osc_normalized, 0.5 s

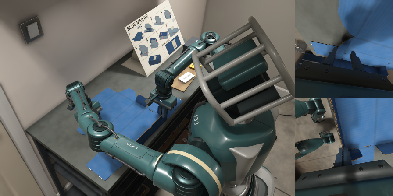R 344 -108 75, -3 0 -100, 100 -2 -3, 2. L 524 125 58, -49 2 -87, 0 -100 -2, 43. Base. Camera -71 588 979, 42 -57 -70, -80 -59 1

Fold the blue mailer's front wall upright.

[0.000, 0.000, 0.000, 0.000, 0.000, 0.000, 0.99, -0.016, 0.012, 0.108, 0.000, 0.000, 0.000, 0.23, 0.000, 0.000, 0.000]
